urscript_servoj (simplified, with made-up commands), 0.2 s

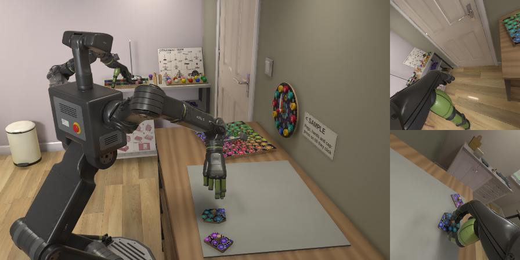R joints 40 130 -69 120 81 -86 140, 99 -613 82, 0 0 -100, -77 -64 0, 26, tips 15 26 125, 24 67 125, 6 67 126, -10 40 66, -22 39 59. L joints 88 67 -53 125 79 -99 53, 411 269 235, 0 0 -100, -100 0 0, 96, tips 15 12 123, 21 -106 124, 4 -106 125, -13 -107 122, -28 -104 102. Torso joints 366. Base. Camera -718 -1185 748, 70 59 -40, 64 -77 0
right: servoj([0.7018, 2.2700, -1.2043, 2.0972, 1.4114, -1.4977, 2.4380])
right: rq_move(187)
right: set_thumb([0.015, 0.026, 0.125])
right: set_index([0.024, 0.067, 0.125])
right: set_middle([0.006, 0.067, 0.126])
right: set_ring([-0.010, 0.040, 0.066])
right: set_little([-0.022, 0.039, 0.059])
left: servoj([1.5395, 1.1621, -0.9164, 2.1856, 1.3768, -1.7301, 0.9234])
left: rq_move(0)
left: set_thumb([0.015, 0.012, 0.123])
left: set_index([0.021, -0.106, 0.124])
left: set_middle([0.004, -0.106, 0.125])
left: set_ring([-0.013, -0.107, 0.122])
left: set_little([-0.028, -0.104, 0.102])
set_torso([0.366])
set_base([0.000, 0.000, 0.0000])

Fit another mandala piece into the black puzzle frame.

right: servoj([0.7151, 2.3054, -1.2777, 2.0542, 1.4546, -1.4809, 2.4701])
right: set_ring([-0.010, 0.041, 0.065])
right: set_little([-0.021, 0.039, 0.059])
set_base([0.000, 0.000, -0.0002])
